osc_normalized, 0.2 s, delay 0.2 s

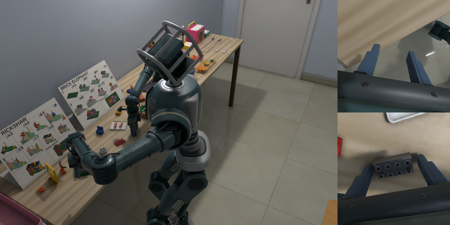R 269 -254 21, 1 0 -100, -12 -99 0, 82. L 448 204 130, -1 2 -100, -96 -27 0, 50. Base. Camera 36 1194 1194, 1 -81 -59, -100 0 -2

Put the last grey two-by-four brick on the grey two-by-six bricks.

[-0.002, 0.000, 0.000, 0.002, -0.005, 0.000, 0.57, 0.000, 0.000, 0.000, 0.000, 0.000, 0.000, 0.10, 0.000, 0.000, 0.000]
